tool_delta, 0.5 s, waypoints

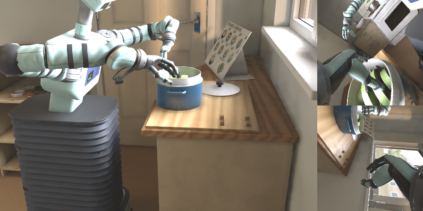R 31 324 1045, 76 64 -12, 36 -26 89, 31, tips 13 18 105, 18 61 105, 3 62 106. L 15 406 1483, -2 99 -15, 15 15 98, 81, tips 13 7 104, 18 -87 105, 3 -88 105. Base. Camera 589, -1 37 93, 100 3 0

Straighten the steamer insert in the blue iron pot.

R500500500500500500500t499500500i500500500 L489499496498496470452t500473501i500524501m500524500 B500500500
